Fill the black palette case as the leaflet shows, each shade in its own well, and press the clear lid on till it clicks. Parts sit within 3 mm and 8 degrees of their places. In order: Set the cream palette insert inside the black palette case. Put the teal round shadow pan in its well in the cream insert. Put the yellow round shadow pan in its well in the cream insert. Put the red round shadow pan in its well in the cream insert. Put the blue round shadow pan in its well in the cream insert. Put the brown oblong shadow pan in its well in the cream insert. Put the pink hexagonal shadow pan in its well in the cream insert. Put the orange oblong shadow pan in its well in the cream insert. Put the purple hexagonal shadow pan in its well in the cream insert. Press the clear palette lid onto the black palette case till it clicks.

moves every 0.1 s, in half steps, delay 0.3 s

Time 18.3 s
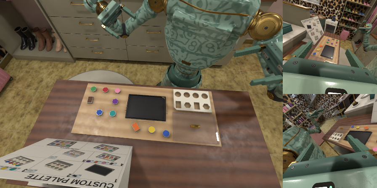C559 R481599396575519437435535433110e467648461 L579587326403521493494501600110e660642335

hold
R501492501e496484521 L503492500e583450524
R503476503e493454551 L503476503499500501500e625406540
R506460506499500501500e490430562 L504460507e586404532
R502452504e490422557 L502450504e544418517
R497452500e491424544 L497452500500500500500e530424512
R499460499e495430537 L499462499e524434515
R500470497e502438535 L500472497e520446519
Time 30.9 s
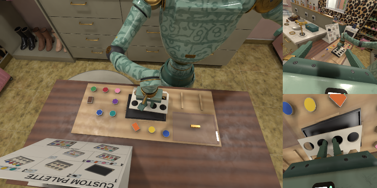C559 R506661326499600499401499511019e465625383 L613573336414521453452502588110e700610397

hold
hold
R500500500
hold
hold
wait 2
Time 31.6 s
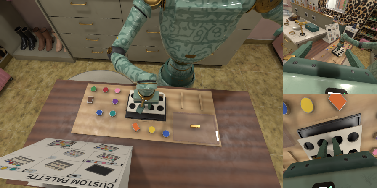C559 R504664326499600499400499508019e466628385 L613573336414521453452502588110e700610397

R501498501
hold
hold
R500498500
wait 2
R503502489506498497500
R502508477511498494500
R501512482510498496500
R500512492
R496506496
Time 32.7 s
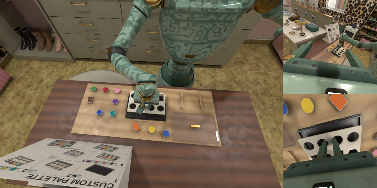C559 R504664325500600501400500507019e466628384 L613573336414521453452502588110e700610397

R493502496
R494500494
R496500496
R496500499499500501500
R499504501494500503500
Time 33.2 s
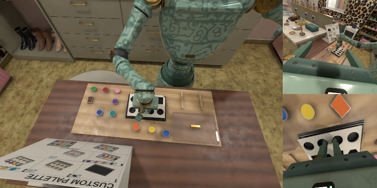C559 R503667322502600506400502507019e469628381 L613573336414521453452502588110e700610397

R499506501493500504500
R500506500496500504500
R501506501497500503500
R501506501496500502500
R501502501
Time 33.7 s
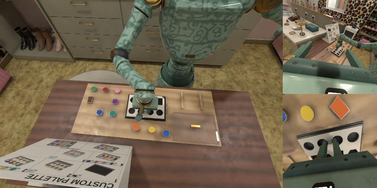C559 R503668321500600502400500507019e470629382 L613573336414521453452502588110e700610397

hold
hold
hold
R499500501500500500510
hold
hold
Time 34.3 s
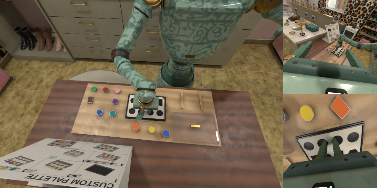C559 R503669321499600500400499507019e470630383 L613573336414521453452502588110e700610397

hold
R500484500497500500500e499498499
R500458500493500502500e490488496
R474452498484502502518
R433464494476502502500
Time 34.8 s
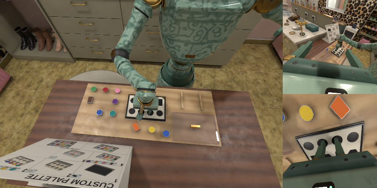C559 R503669321499600500400499507029e470630383 L613573336414521453452502588110e700610397

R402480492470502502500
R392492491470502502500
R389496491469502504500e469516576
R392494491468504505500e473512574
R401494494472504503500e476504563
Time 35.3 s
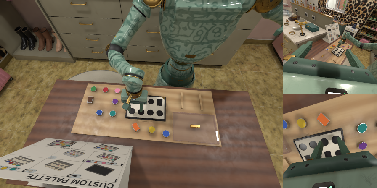C559 R487660320497598480400499509047e462630391 L612573336414521453452502588110e700610397

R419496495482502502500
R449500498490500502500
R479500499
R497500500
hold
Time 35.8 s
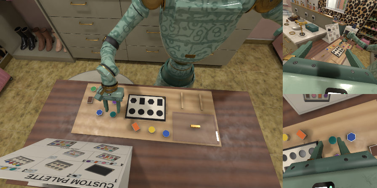C559 R461659318495591459401499511047e455631408 L612573336414521453452502588110e700610397

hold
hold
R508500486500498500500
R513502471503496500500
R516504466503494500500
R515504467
